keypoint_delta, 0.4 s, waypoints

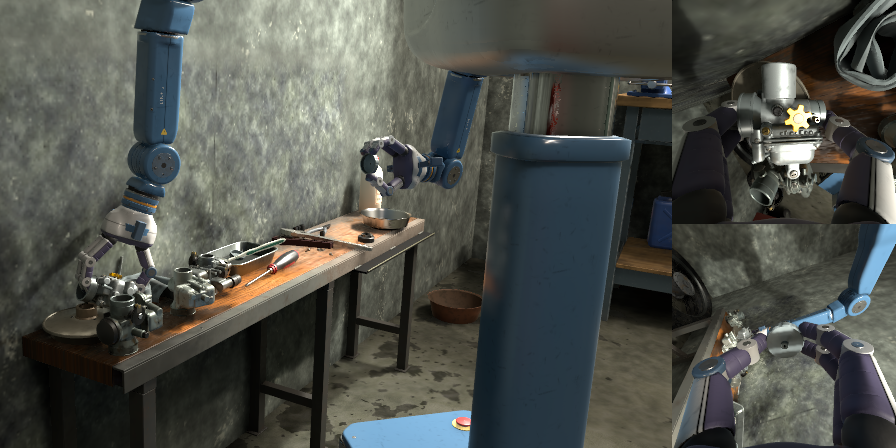R 80 188 1320, -71 -12 -70, -8 -97 25, 33, tips 0 -26 145, 12 23 146, -12 24 146. L -372 398 1106, -29 93 -21, 74 36 57, 64, tips 0 48 145, 12 -34 146, -12 -34 145. Camera 460, 1 23 97, 100 -5 0

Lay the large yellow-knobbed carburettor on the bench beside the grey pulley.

R497500500499486504501514497t500526490i500479493m500479493 L497504497490495496512507512t500468494i500517499m500520497
